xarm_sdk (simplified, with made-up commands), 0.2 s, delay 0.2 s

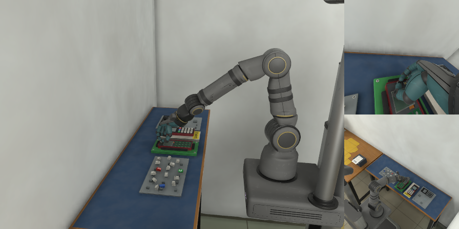R 512 -16 27, 26 27 -93, 72 -69 0, 3, tips 15 27 91, 16 46 92, 6 37 57. Base. Camera 277 1026 538, 17 -92 -35, -98 -18 0
arm.set_servo_cartesian([512.3, -15.8, 26.6, -179.9, -22.2, 46.3])
arm.set_gripper_position(28)
arm.move_thumb(15.0, 26.5, 91.2)
arm.move_index(16.0, 46.3, 91.8)
arm.move_middle(5.7, 37.4, 56.6)
base.move(0.0, 0.0, 0.0)

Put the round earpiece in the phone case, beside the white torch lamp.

arm.set_servo_cartesian([510.8, -17.0, 21.1, -180.0, -22.2, 46.4])
arm.set_gripper_position(2)
arm.move_thumb(15.2, 30.3, 89.5)
arm.move_index(16.4, 43.6, 90.2)
arm.move_middle(5.7, 37.4, 56.7)
